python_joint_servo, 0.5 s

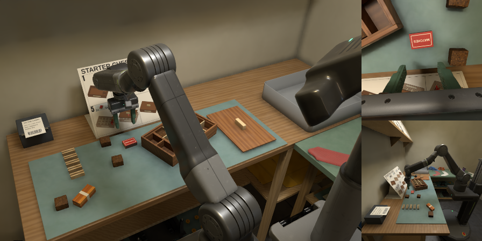R joints -9 57 56 0 67 10, 707 41 933, 0 0 -100, 1 100 0, 58. Torso joints 485. Base. Camera -312 363 1741, 69 -40 -60, -48 -88 2
arm.servo_j([-0.165, 0.988, 0.985, -0.004, 1.169, 0.176])
arm.gripper.move(0.058)
torso.move(0.485)
base.move(0.000, 0.000, 0.000)

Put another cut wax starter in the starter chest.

arm.servo_j([-0.291, 1.041, 0.903, -0.004, 1.200, 0.399])
